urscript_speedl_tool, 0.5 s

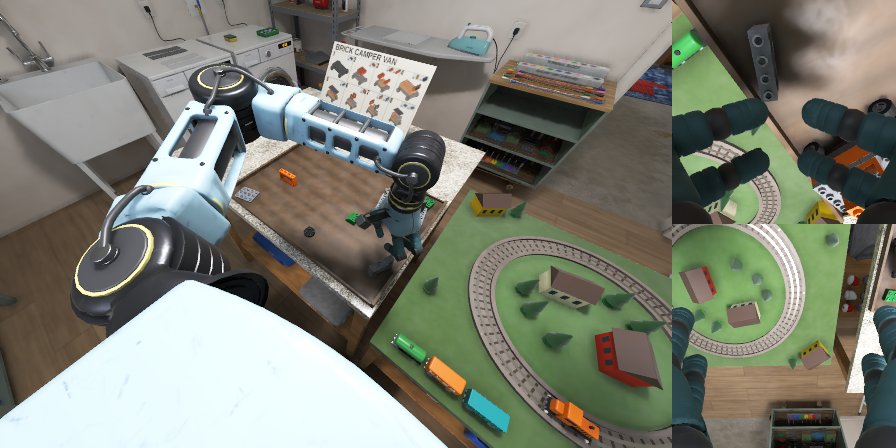R 444 107 194, 0 100 0, -76 0 65, 112, tips 19 -66 131, 19 66 131, -19 66 131, -19 -66 131. L 121 426 272, 1 100 1, -35 -1 94, 17, tips 19 17 109, 19 -16 109, -19 -17 109, -19 17 109. Base. Head 40 53. Camera 1408, 0 80 61, 100 0 0

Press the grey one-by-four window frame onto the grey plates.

speedl(in_tool([0.000, 0.000, 0.001, 0.00, 0.00, 0.00]), a=5) # right
rq_move(0) # right
set_thumb([0.000, 0.000, 0.000]) # right
set_index([0.000, 0.000, 0.000]) # right
set_middle([0.000, 0.000, 0.000]) # right
set_ring([0.000, 0.000, 0.000]) # right
speedl(in_tool([0.015, -0.013, 0.048, 0.00, -0.01, -0.09]), a=5) # left
rq_move(215) # left
set_thumb([0.000, 0.000, 0.000]) # left
set_index([0.000, 0.000, 0.000]) # left
set_middle([0.000, 0.000, 0.000]) # left
set_ring([0.000, 0.000, 0.000]) # left
set_base([0.000, 0.000, 0.000])
set_head([0.00, 0.00])
